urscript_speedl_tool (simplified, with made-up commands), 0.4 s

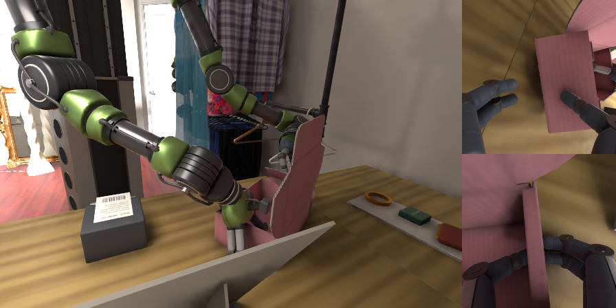R 72 366 390, 39 88 -28, -58 -1 -82, 4, tips 0 -9 128, 12 11 130, -12 12 131. L 209 300 669, -5 74 -67, -65 -54 -54, 58, tips 0 38 136, 12 -37 137, -12 -37 137. Base. Camera 1174, 1 32 95, 100 -4 0

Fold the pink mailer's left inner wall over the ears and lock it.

right: speedl(in_tool([0.000, 0.000, 0.000, 0.00, 0.00, 0.00]), a=5)
right: rq_move(255)
right: set_thumb([0.000, 0.000, 0.000])
right: set_index([0.000, 0.000, 0.000])
right: set_middle([0.000, 0.000, 0.000])
left: speedl(in_tool([0.005, 0.105, 0.070, 0.03, 0.00, -0.01]), a=5)
left: rq_move(142)
left: set_thumb([0.000, -0.003, -0.002])
left: set_index([0.000, 0.002, -0.003])
left: set_middle([0.000, 0.002, -0.003])
set_base([0.000, 0.000, 0.000])
